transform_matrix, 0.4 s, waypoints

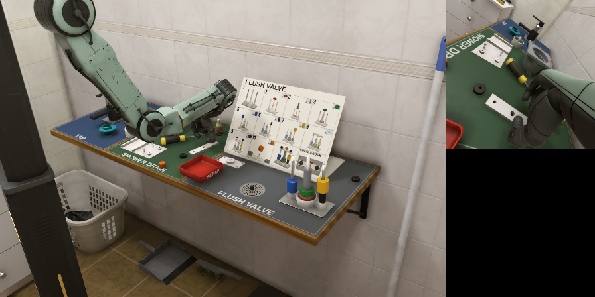R 551 211 37, 0 0 -100, -15 99 0, 23, tips 22 27 129, 22 85 130, 8 52 90, -14 48 80. Base. Camera -185 -1135 802, 46 75 -47, 84 -55 -6
matrix: -0.988 -0.155 0.001 0.551 -0.155 0.988 -0.003 0.211 0.000 -0.003 -1.000 0.037; gripper: 0.023; thumb: 0.022 0.027 0.129; index: 0.022 0.085 0.130; middle: 0.008 0.052 0.090; ring: -0.014 0.048 0.080
base: 0.000 0.000 0.000

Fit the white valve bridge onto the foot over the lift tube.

matrix: -0.988 -0.155 -0.005 0.551 -0.155 0.988 0.003 0.209 0.005 0.004 -1.000 -0.002; thumb: 0.023 0.027 0.129; middle: 0.008 0.053 0.090
